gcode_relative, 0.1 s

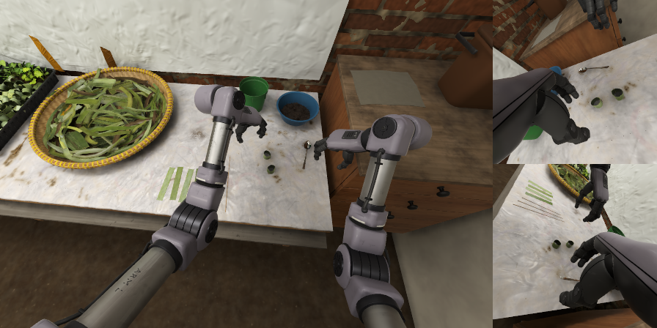R 600 -181 158, 0 -1 -100, 38 93 -1, 58, tips 15 10 125, 24 83 126, 5 83 125, -11 40 66, -27 38 60. L 657 85 141, 1 -1 -100, -56 83 -1, 57, tips 15 -11 124, 24 -83 125, 5 -83 125, -11 -40 66, -27 -38 59. Base. Head 11 60. Camera 225 13 711, 49 10 -87, 20 -98 0

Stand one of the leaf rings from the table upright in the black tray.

T1 G91 G1 X-1.1 Y-0.2 Z-2.4 A0.0 B0.0 C2.5 S58.5
T2 G91 G1 X3.8 Y-12.3 Z-12.5 A0.2 B0.2 C0.0 S57.6
